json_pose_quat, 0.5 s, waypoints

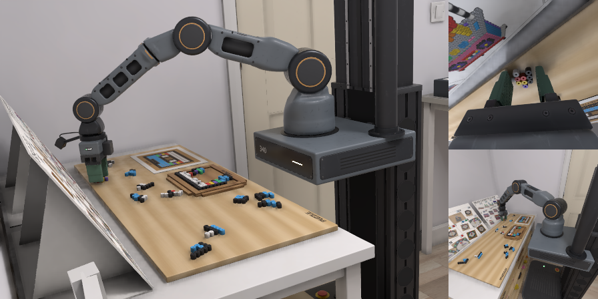R 599 -240 811, 0 0 -100, -46 -89 0, 42. Base. Camera 832 1145 1208, -40 -88 -25, -90 43 -8
{"arm": {"position": [0.599, -0.240, 0.811], "rotation": [0.000, 0.971, -0.237, 0.002], "gripper": 0.042}, "base": [0.000, 0.000, 0.000]}

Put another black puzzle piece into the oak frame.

{"arm": {"position": [0.599, -0.239, 0.813], "gripper": 0.024}}
